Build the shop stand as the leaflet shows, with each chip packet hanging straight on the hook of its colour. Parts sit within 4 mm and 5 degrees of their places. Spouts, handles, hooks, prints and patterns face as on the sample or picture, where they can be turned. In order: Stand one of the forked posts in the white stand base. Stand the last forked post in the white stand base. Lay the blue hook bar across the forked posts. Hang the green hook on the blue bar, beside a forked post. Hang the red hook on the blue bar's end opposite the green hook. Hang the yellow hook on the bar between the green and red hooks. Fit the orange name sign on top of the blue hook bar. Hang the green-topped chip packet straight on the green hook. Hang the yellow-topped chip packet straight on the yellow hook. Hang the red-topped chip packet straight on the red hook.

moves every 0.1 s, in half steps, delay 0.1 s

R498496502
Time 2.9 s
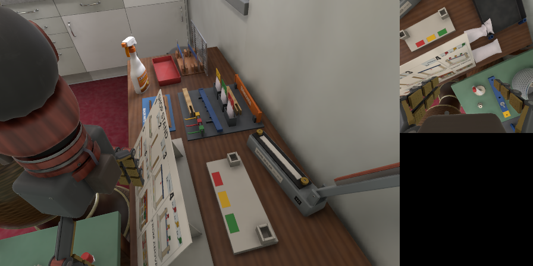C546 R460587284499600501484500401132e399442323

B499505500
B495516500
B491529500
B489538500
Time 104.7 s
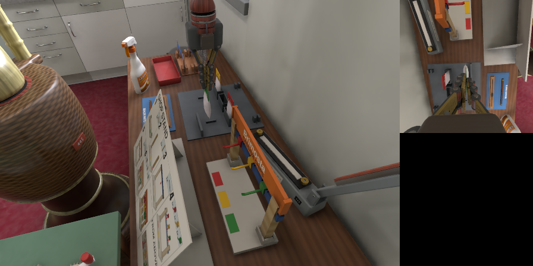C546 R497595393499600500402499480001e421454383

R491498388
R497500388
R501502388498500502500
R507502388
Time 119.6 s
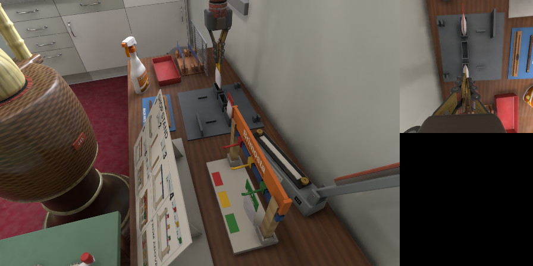C546 R511603455500600499402500480002e433476416

R474438419500498500500
R471450403
R469464393498498502500
R471474391498496502500
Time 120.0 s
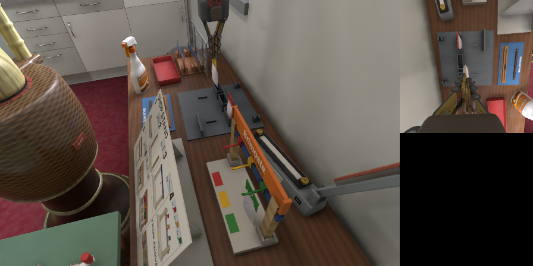C546 R505592437500600500402500479001e426463406

R473480389
R475486387
R477488387
R479494387
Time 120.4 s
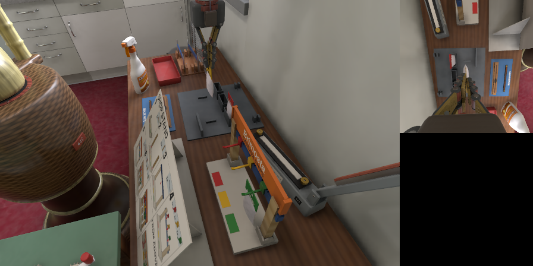C546 R500588414500600500403500477001e420455394

R483498386496500502500
R485502384
R487504384
R489508384
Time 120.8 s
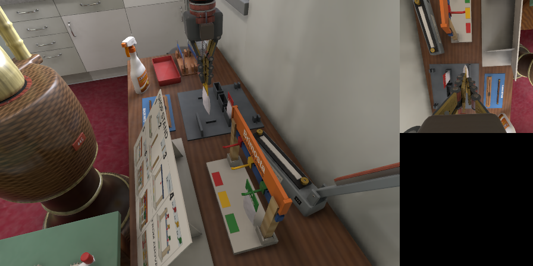C546 R497588391499600499403499477001e418451383

R493510386
R497514386
R501516386
R505518386498500502500
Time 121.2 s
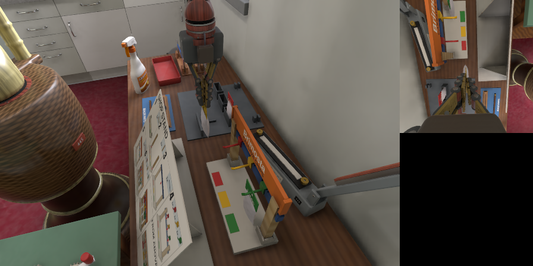C546 R496592367499600499403498477001e418452372

R509522388
R515524390
R521526391
R527526395
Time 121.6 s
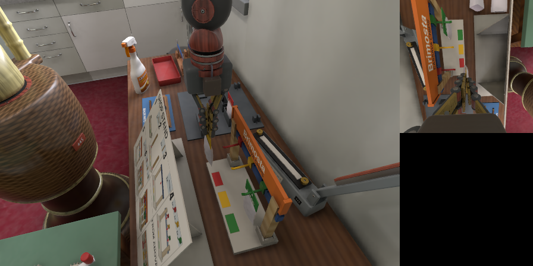C546 R499597344497600499403497477001e422456361

R531526411
R536524429
R531518453
R523514473
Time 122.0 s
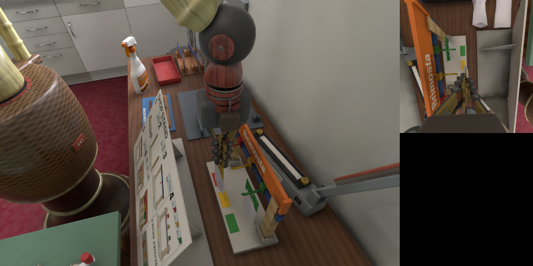C546 R505603326497600499403497477001e429465351

R512504490
R502498498498500498500
Re514502498
hold
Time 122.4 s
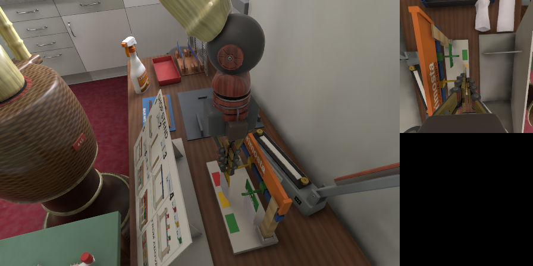C546 R508604324498600498403498477001e431468349

hold
R502498502502500494500
R504498504504500488500
R506496506506500484500
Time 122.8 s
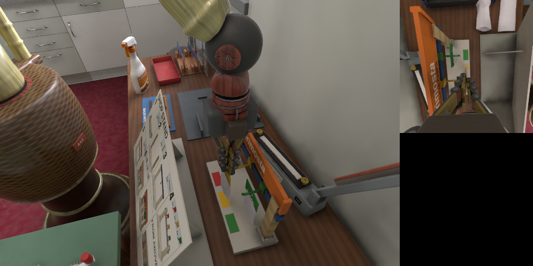C546 R508604324501600499403500477001e431467349

R506496506504502484500
R510496504502502490500
R514498504502500496500
R518500505
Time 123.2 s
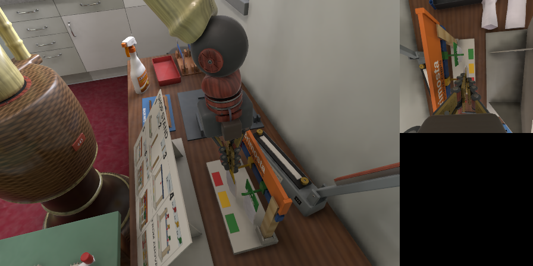C546 R510604325509600501403509478001e429465349

R518500505
R518498505500500498500
R516496504
R514496504
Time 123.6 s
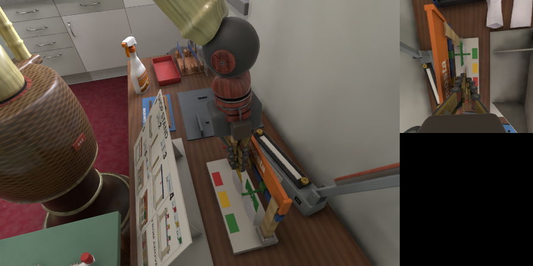C546 R515605326510600501403510478001e431467349

R510498502
hold
hold
hold
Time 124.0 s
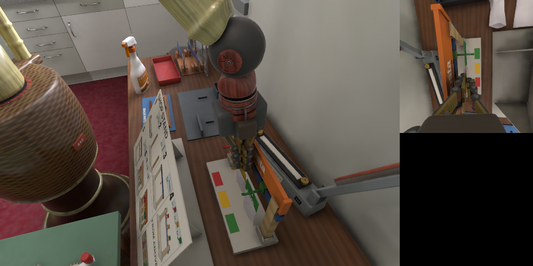C546 R517605327510599501403510478001e432468349

hold
hold
R498498502
hold
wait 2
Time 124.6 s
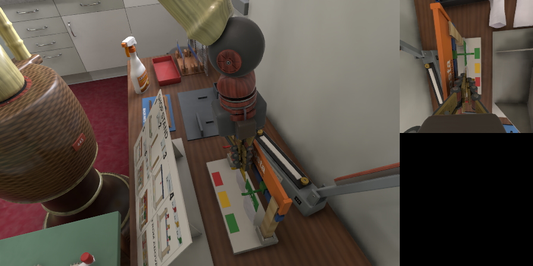C546 R517605327510599501403510478001e432468349

R500500498
R500504496502500502500
hold
R500498498
hold
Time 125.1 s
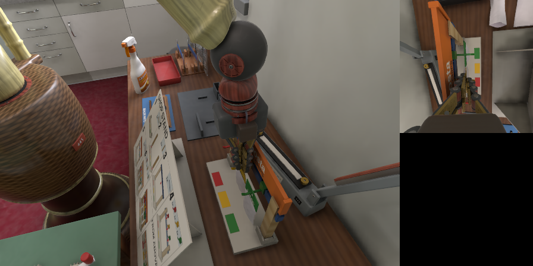C546 R517606326509600502403509478001e433469348

hold
R498496500500500500510
R498498500500500500503
hold
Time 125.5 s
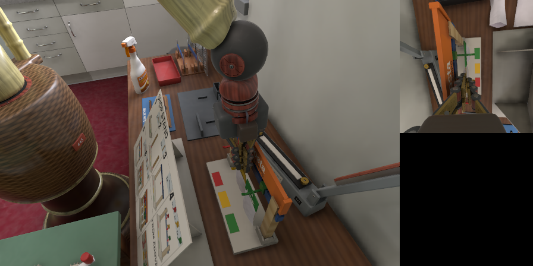C546 R517606326509600502403509478001e433469348

hold
hold
hold
hold
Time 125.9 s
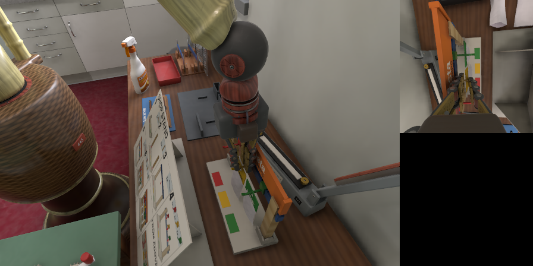C546 R517606326509600502403509478008e433470348

R498496500
hold
hold
hold
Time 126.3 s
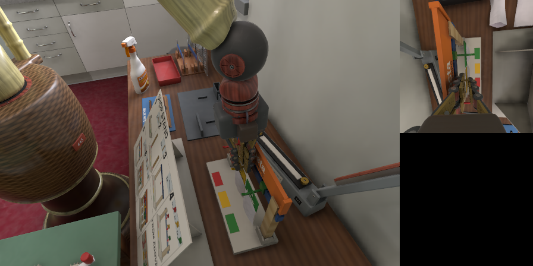C546 R517606326509600502403509478008e433470348

hold
hold
hold
hold
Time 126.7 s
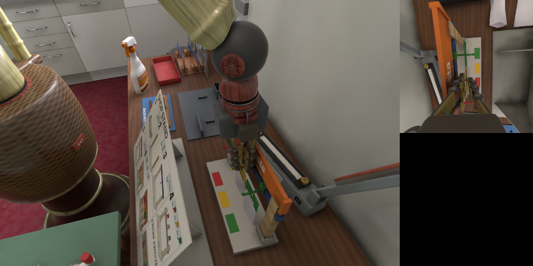C546 R517606326509600502403509478008e433469348

hold
hold
R496492500
R494474502
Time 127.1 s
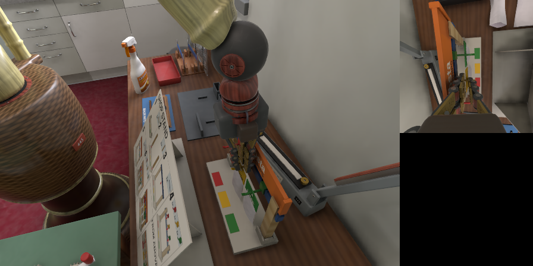C546 R517606326509600502403509478008e433469348

R488452508500500500510
R479428525
R469416545500500502500
R468414565500502504500
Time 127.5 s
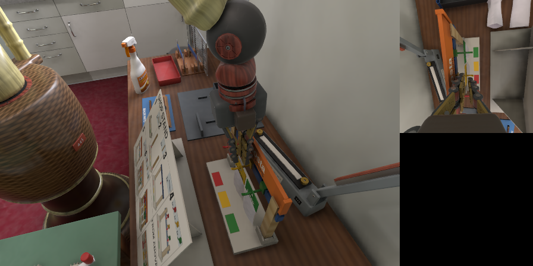C546 R515598329509600502403509478008e429463351

R470422579500502506500
R479436591500500506500
R487450598500500506500
R495470606500500506500
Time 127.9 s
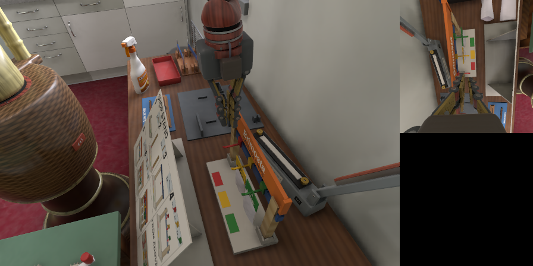C546 R509582344507600502403507479008e420452360

R503486610498500504500
R509504610498502504500
R515518606500502504500
R521532601502500504500
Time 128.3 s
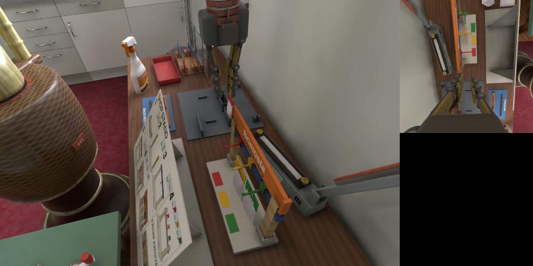C546 R510579367503600500402503479018e420451371

R523542597502500504500
R525550593
R525554591500502502500
R523558589
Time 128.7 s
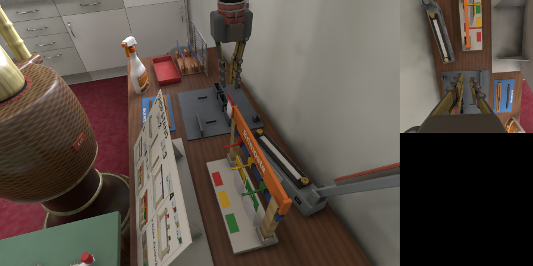C546 R515588388500600499402500480018e428458380

R521558585
R514556572
R508548558
R503538538
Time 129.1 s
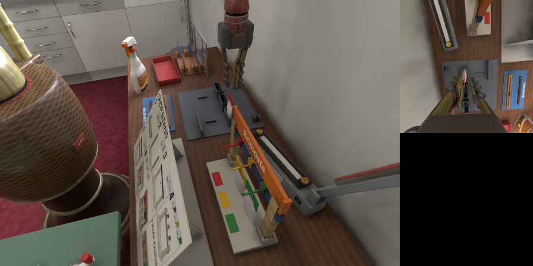C546 R520601406499600499402499481018e436469390

R501526522
R498512510
hold
hold
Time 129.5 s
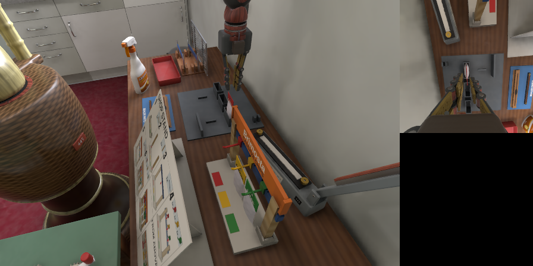C546 R520608412499600499402499480018e439474394

hold
hold
hold
R498496496
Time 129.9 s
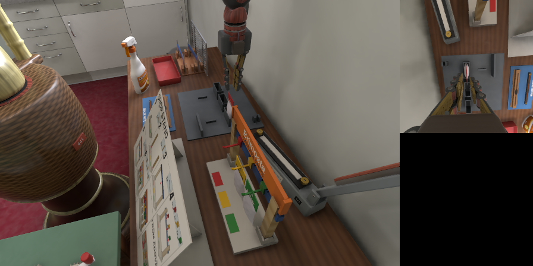C546 R520608412500600499402500480018e439474394

hold
hold
hold
R496510496
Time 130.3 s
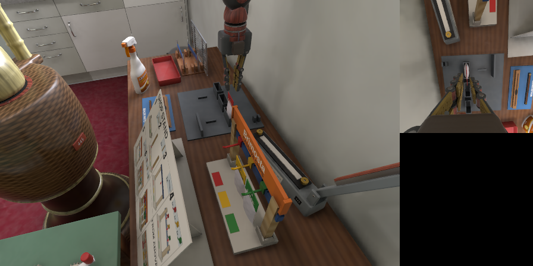C546 R520608412500600499402499480018e439474393

R496524494
R496534494
R498532498
R498526500
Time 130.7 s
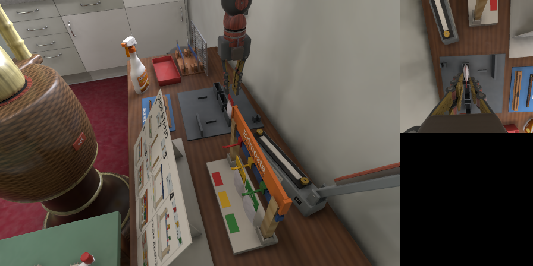C546 R520612411499600499402499480018e440476393

R498518500
R498506498
hold
hold
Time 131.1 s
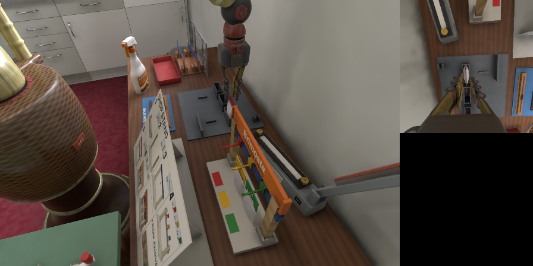C546 R520617411499600499402499480018e442479394

R498496498502500500482
hold
R498496500500500500500
hold
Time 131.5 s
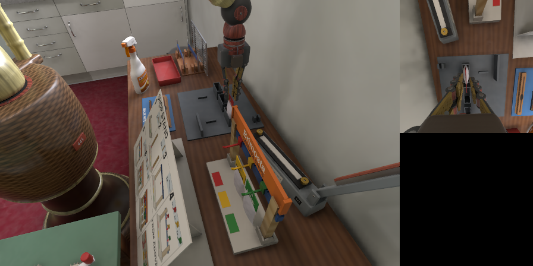C546 R520617411499600500402499480018e442479393

hold
R498496498
hold
hold
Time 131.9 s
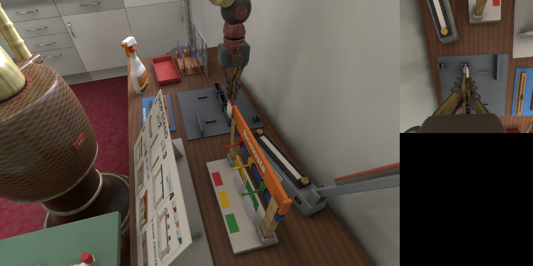C546 R520617411499600500402499480002e442479394

hold
hold
hold
hold
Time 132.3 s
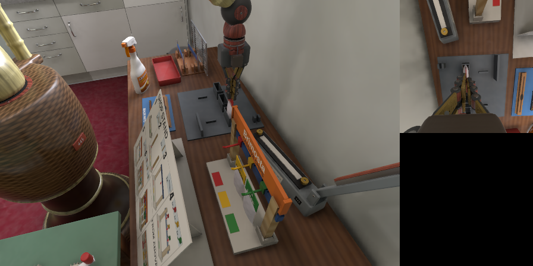C546 R520617411499600500402499480002e442479394

R498474498
R498452498
R498430498
R492428494
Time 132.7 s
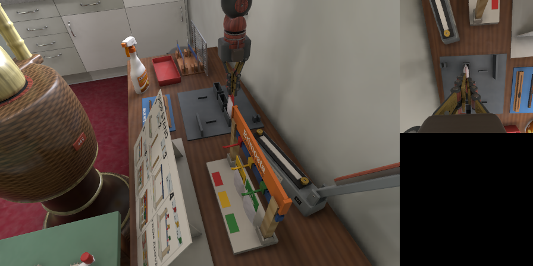C546 R520611411500600500402500480002e440476393

R483426476
R471432455
R456448429
R449466411
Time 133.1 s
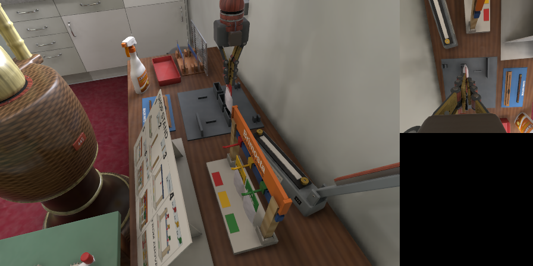C546 R516597405500600500402500480002e433466390

R449484403
R457494399498498502500
R463504397498496502500
R469508395498496502500
